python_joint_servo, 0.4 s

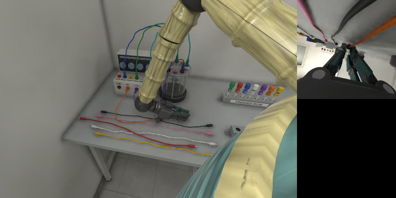R joints 112 -8 21 103 -60 -87 0, 582 -184 37, -25 -89 -38, 96 -27 1, 12. Torso joints 662. Base. Camera 134 133 602, 73 -20 -66, -27 -96 -1
arm.servo_j([1.962, -0.143, 0.362, 1.798, -1.049, -1.511, 0.000])
arm.gripper.move(0.012)
torso.move(0.662)
base.move(0.000, 0.000, 0.000)

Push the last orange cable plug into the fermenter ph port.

arm.servo_j([2.138, -0.075, 0.458, 1.946, -1.020, -1.456, -0.001])
arm.gripper.move(0.000)
